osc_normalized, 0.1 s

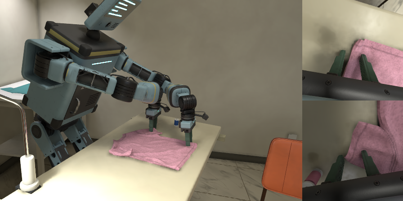R 382 179 774, -1 0 -100, -1 -100 0, 40. L 614 97 775, 13 1 -99, 1 -100 -1, 33. Base. Camera 857 -1045 1303, -36 89 -27, 92 39 5

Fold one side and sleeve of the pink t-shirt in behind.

[0.000, 0.000, 0.000, 0.000, 0.000, 0.000, 0.27, 0.000, 0.000, 0.000, 0.000, 0.000, 0.000, 0.39, 0.000, 0.000, 0.000]
